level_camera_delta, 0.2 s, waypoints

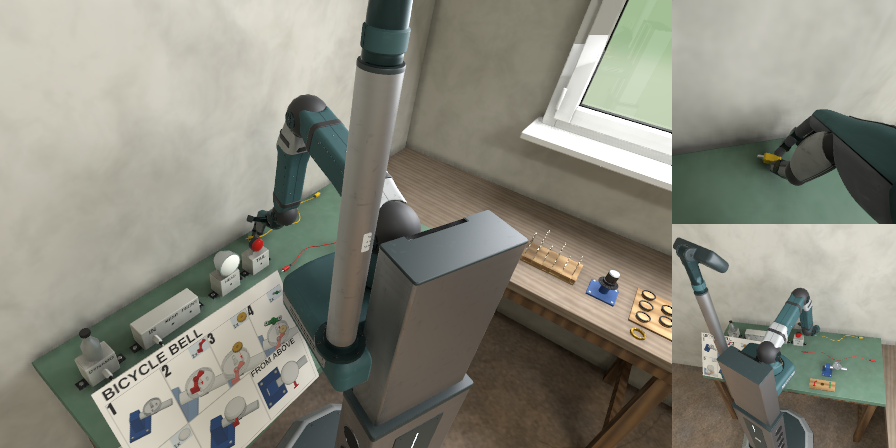R -192 934 1112, -38 93 -3, -13 -3 99, 0, tips 15 37 124, 19 58 125, 6 44 66. Camera 953, 5 61 79, 100 -9 0

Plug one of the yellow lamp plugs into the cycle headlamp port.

R513471500500500500500t503522491i501479491m500500499
